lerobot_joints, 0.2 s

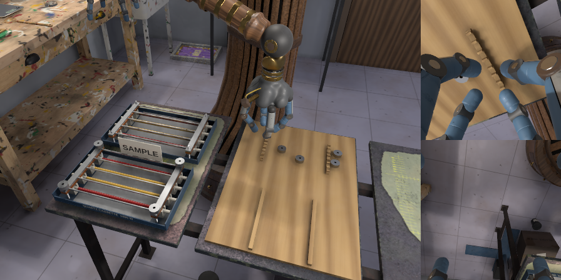R joints 84 65 -101 133 64 -100 -41, 462 -353 237, 0 0 -100, 0 100 0, 195, tips 0 -110 179, 109 0 179, 0 109 179, -109 0 179. L joints -17 77 122 117 -62 -69 31, 415 515 96, 0 0 -100, 77 -64 0, 40, tips 0 30 179, 30 0 179, 0 -29 179, -30 0 178. Torso joints 490. Camera 1049 1027 730, -48 -59 -65, -77 63 -1
{"right_j1.pos": 84.4, "right_j2.pos": 64.6, "right_j3.pos": -100.8, "right_j4.pos": 133.0, "right_j5.pos": 64.1, "right_j6.pos": -99.7, "right_j7.pos": -41.2, "right_grip.pos": 100, "right_thumb_x.pos": 0.0, "right_thumb_y.pos": -109.6, "right_thumb_z.pos": 178.9, "right_index_x.pos": 109.4, "right_index_y.pos": 0.0, "right_index_z.pos": 179.0, "right_middle_x.pos": 0.0, "right_middle_y.pos": 109.4, "right_middle_z.pos": 179.0, "right_ring_x.pos": -109.4, "right_ring_y.pos": 0.0, "right_ring_z.pos": 179.0, "left_j1.pos": -17.1, "left_j2.pos": 76.9, "left_j3.pos": 122.2, "left_j4.pos": 117.4, "left_j5.pos": -61.8, "left_j6.pos": -69.4, "left_j7.pos": 30.8, "left_grip.pos": 20, "left_thumb_x.pos": 0.0, "left_thumb_y.pos": 29.9, "left_thumb_z.pos": 178.9, "left_index_x.pos": 30.0, "left_index_y.pos": 0.0, "left_index_z.pos": 178.6, "left_middle_x.pos": 0.2, "left_middle_y.pos": -29.4, "left_middle_z.pos": 178.9, "left_ring_x.pos": -29.5, "left_ring_y.pos": 0.1, "left_ring_z.pos": 178.4, "t1.pos": 490.3}

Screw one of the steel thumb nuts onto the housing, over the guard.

{"right_j1.pos": 84.4, "right_j2.pos": 64.6, "right_j3.pos": -100.9, "right_j4.pos": 132.9, "right_j5.pos": 64.1, "right_j6.pos": -99.6, "right_j7.pos": -41.3, "right_grip.pos": 100, "right_thumb_x.pos": 0.0, "right_thumb_y.pos": -109.6, "right_thumb_z.pos": 178.9, "right_index_x.pos": 109.4, "right_index_y.pos": 0.0, "right_index_z.pos": 179.0, "right_middle_x.pos": 0.0, "right_middle_y.pos": 109.4, "right_middle_z.pos": 179.0, "right_ring_x.pos": -109.4, "right_ring_y.pos": 0.0, "right_ring_z.pos": 179.0, "left_j1.pos": -11.7, "left_j2.pos": 75.2, "left_j3.pos": 121.6, "left_j4.pos": 115.7, "left_j5.pos": -61.4, "left_j6.pos": -70.0, "left_j7.pos": 32.8, "left_grip.pos": 21, "left_thumb_x.pos": 0.0, "left_thumb_y.pos": 30.2, "left_thumb_z.pos": 178.9, "left_index_x.pos": 30.2, "left_index_y.pos": 0.0, "left_index_z.pos": 178.6, "left_middle_x.pos": 0.2, "left_middle_y.pos": -30.2, "left_middle_z.pos": 178.7, "left_ring_x.pos": -30.0, "left_ring_y.pos": 0.2, "left_ring_z.pos": 178.6, "t1.pos": 490.8}
